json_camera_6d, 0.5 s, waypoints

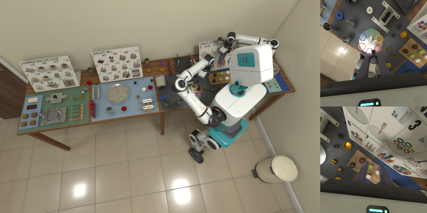R 567 -435 1566, 2 45 89, 76 -59 28, 38. L 333 -200 1370, 2 46 89, 57 -74 36, 30. Base. Camera 2175, -2 -45 -89
{"right": {"position": [0.567, -0.435, 1.566], "rotation": [-0.653, -0.672, 0.350, 0.757, -0.588, 0.284], "gripper": 0.038}, "left": {"position": [0.333, -0.200, 1.370], "rotation": [-0.820, -0.501, 0.277, 0.572, -0.736, 0.362], "gripper": 0.030}, "base": [0.000, 0.000, 0.000]}

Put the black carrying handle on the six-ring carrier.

{"right": {"position": [0.567, -0.435, 1.566], "rotation": [-0.653, -0.671, 0.350, 0.757, -0.589, 0.283], "gripper": 0.038}, "left": {"position": [0.289, -0.204, 1.393], "rotation": [-0.990, -0.115, 0.083, 0.140, -0.885, 0.444], "gripper": 0.000}, "base": [0.000, 0.000, 0.000]}
